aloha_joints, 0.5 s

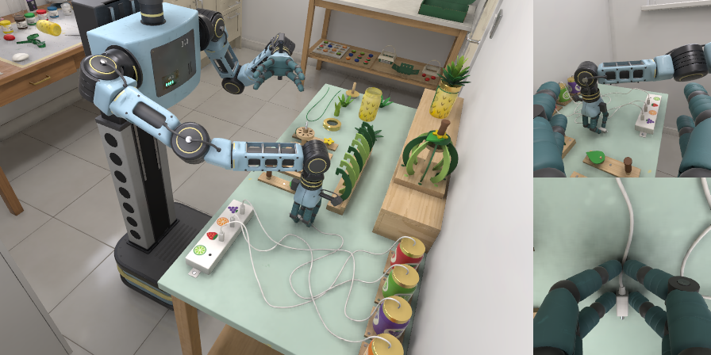R joints 65 3 -53 40 -133 91 -57, 610 -105 16, 2 -1 -100, -8 -100 1, 1, tips 18 -8 131, 19 9 131, -19 13 132, -19 -14 131. L joints 2 27 8 138 -87 65 -126, 407 96 299, 38 -92 -7, -92 -38 -6, 112, tips 19 66 131, 19 -66 131, -19 -66 131, -19 66 131. Torso joints 680. Base. Camera 783 -818 794, -29 69 -66, 89 44 7
[0.036, 0.479, 0.143, 2.413, -1.519, 1.128, -2.203, 1.00, 0.019, 0.066, 0.131, 0.019, -0.066, 0.131, -0.019, -0.066, 0.131, -0.019, 0.066, 0.131, 1.137, 0.058, -0.919, 0.706, -2.328, 1.583, -1.003, 0.00, 0.018, -0.008, 0.131, 0.019, 0.009, 0.131, -0.019, 0.013, 0.132, -0.019, -0.014, 0.131, 0.680, 0.000, 0.000, 0.000]

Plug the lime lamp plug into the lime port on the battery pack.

[0.039, 0.479, 0.141, 2.411, -1.520, 1.128, -2.202, 1.00, 0.019, 0.066, 0.131, 0.019, -0.066, 0.131, -0.019, -0.066, 0.131, -0.019, 0.066, 0.131, 1.137, 0.054, -0.920, 0.695, -2.329, 1.576, -1.007, 0.00, 0.018, -0.001, 0.131, 0.019, 0.002, 0.131, -0.019, 0.014, 0.131, -0.019, -0.013, 0.130, 0.680, 0.000, 0.000, 0.000]
